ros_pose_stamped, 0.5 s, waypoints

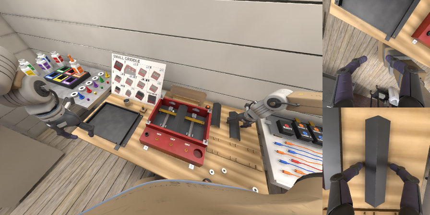R 372 -537 857, 22 -13 -97, -50 -87 0, 66, tips 0 -41 146, 0 41 147. L 326 270 1054, 0 0 -100, 0 -100 0, 44, tips 0 31 146, 0 -30 147. Base. Camera 92 -13 1458, 63 -10 -77, -15 -99 0
right_pose: {position: {x: 0.3722, y: -0.5368, z: 0.8566}, orientation: {x: 0.958, y: -0.256, z: 0.126, w: 0.035}}
right_gripper: {position: 0.0658}
right_thumb: {thumb_x: 0.0000, thumb_y: -0.0411, thumb_z: 0.1464}
right_index: {index_x: 0.0000, index_y: 0.0413, index_z: 0.1468}
left_pose: {position: {x: 0.3256, y: 0.2701, z: 1.0542}, orientation: {x: -1.000, y: 0.000, z: 0.000, w: 0.001}}
left_gripper: {position: 0.0443}
left_thumb: {thumb_x: 0.0000, thumb_y: 0.0310, thumb_z: 0.1459}
left_index: {index_x: 0.0000, index_y: -0.0299, index_z: 0.1466}
base: {forward: 0.0000, left: 0.0000, turn_left: 0.000}

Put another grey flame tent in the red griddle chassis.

right_pose: {position: {x: 0.3724, y: -0.5368, z: 0.8562}, orientation: {x: 0.958, y: -0.255, z: 0.124, w: 0.031}}
right_gripper: {position: 0.0495}
right_thumb: {thumb_x: 0.0000, thumb_y: -0.0316, thumb_z: 0.1464}
right_index: {index_x: 0.0000, index_y: 0.0336, index_z: 0.1468}
left_pose: {position: {x: 0.3261, y: 0.2705, z: 1.0539}, orientation: {x: -1.000, y: 0.000, z: 0.000, w: 0.002}}
left_thumb: {thumb_x: 0.0000, thumb_y: 0.0307, thumb_z: 0.1460}
left_index: {index_x: 0.0000, index_y: -0.0309, index_z: 0.1463}
base: {forward: 0.0000, left: 0.0000, turn_left: 0.001}
